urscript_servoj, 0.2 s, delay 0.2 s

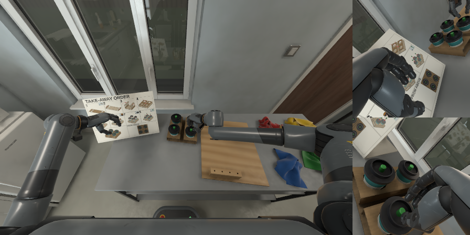R joints 56 60 -88 106 27 -30 63, 575 -100 126, 5 6 -100, 85 52 7, 19, tips 17 29 123, 25 65 125, 6 65 125, -13 40 66. L joints -5 38 14 114 73 -72 -32, 508 342 204, 13 -21 -97, -77 60 -23, 44, tips 17 -17 124, 26 -77 124, 6 -77 124, -15 -77 121. Torso joints 811. Base. Head 0 49. Camera 128 0 724, 66 0 -75, 0 -100 0
servoj([0.9728, 1.0522, -1.5387, 1.8512, 0.4635, -0.5270, 1.0914]) # right
rq_move(205) # right
set_thumb([0.017, 0.029, 0.123]) # right
set_index([0.025, 0.065, 0.125]) # right
set_middle([0.006, 0.065, 0.125]) # right
set_ring([-0.013, 0.040, 0.066]) # right
servoj([-0.0901, 0.6562, 0.2370, 1.9925, 1.2662, -1.2517, -0.5606]) # left
rq_move(139) # left
set_thumb([0.017, -0.017, 0.124]) # left
set_index([0.026, -0.077, 0.124]) # left
set_middle([0.006, -0.077, 0.124]) # left
set_ring([-0.015, -0.077, 0.121]) # left
set_torso([0.811])
set_base([0.000, 0.000, 0.0000])
set_head([0.0008, 0.8493])

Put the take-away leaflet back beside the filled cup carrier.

servoj([0.9420, 1.1484, -1.5215, 1.9189, 0.4516, -0.5157, 1.0995]) # right
set_index([0.025, 0.064, 0.125]) # right
set_middle([0.006, 0.064, 0.125]) # right
set_ring([-0.013, 0.040, 0.067]) # right
servoj([-0.0742, 0.6836, 0.2651, 2.0382, 1.2773, -1.2872, -0.4930]) # left
rq_move(149) # left
set_thumb([0.017, -0.018, 0.124]) # left
set_index([0.026, -0.076, 0.124]) # left
set_middle([0.006, -0.075, 0.124]) # left
set_ring([-0.015, -0.075, 0.121]) # left
set_base([0.000, 0.000, 0.0004])
set_head([-0.0006, 0.8497])
